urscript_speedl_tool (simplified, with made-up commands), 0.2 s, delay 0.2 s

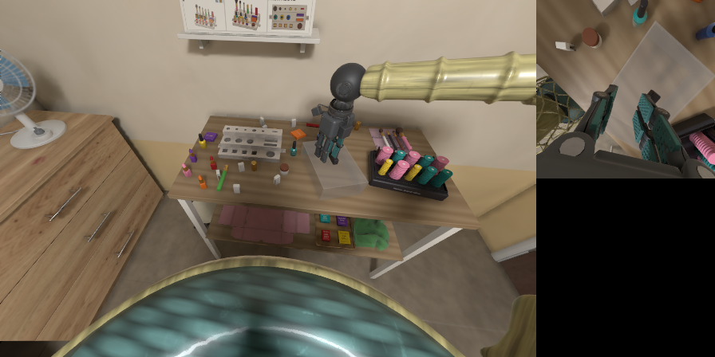R 199 449 488, 0 100 0, 88 0 48, 37. Camera 582, 0 77 64, 100 0 0

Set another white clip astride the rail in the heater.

speedl(in_tool([0.115, -0.211, 0.013, 0.00, 0.00, -0.36]), a=5)
rq_move(170)
